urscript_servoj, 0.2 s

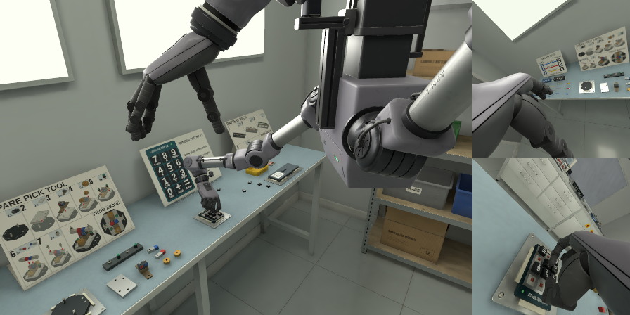R joints 40 18 41 46 -111 -150, 488 -355 28, 13 21 -97, -72 69 5, 10, tips 15 29 108, 22 63 109, 5 44 66, -12 42 58, -27 39 53. L joints 12 142 108 -45 52 -166, 411 317 631, 0 0 -100, -100 0 0, 96, tips 15 12 123, 26 -105 124, 5 -106 125, -16 -106 122, -40 -102 103. Torso joints 609. Base. Camera 306 742 759, 5 -92 -39, -100 -4 -3
servoj([0.6906, 0.3158, 0.7160, 0.8014, -1.9293, -2.6244]) # right
rq_move(228) # right
set_thumb([0.015, 0.029, 0.108]) # right
set_index([0.022, 0.063, 0.109]) # right
set_middle([0.005, 0.044, 0.066]) # right
set_ring([-0.012, 0.042, 0.058]) # right
set_little([-0.027, 0.039, 0.053]) # right
servoj([0.2157, 2.4794, 1.8902, -0.7937, 0.9008, -2.8927]) # left
rq_move(0) # left
set_thumb([0.015, 0.012, 0.123]) # left
set_index([0.026, -0.105, 0.124]) # left
set_middle([0.005, -0.106, 0.125]) # left
set_ring([-0.016, -0.106, 0.122]) # left
set_little([-0.040, -0.102, 0.103]) # left
set_torso([0.609])
set_base([0.000, 0.000, 0.0000])

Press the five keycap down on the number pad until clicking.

servoj([0.6546, 0.3493, 0.7696, 0.9306, -1.9470, -2.5617]) # right
rq_move(227) # right
set_thumb([0.015, 0.029, 0.109]) # right
set_index([0.022, 0.064, 0.109]) # right
set_middle([0.005, 0.044, 0.070]) # right
set_ring([-0.012, 0.041, 0.062]) # right
set_little([-0.027, 0.038, 0.056]) # right
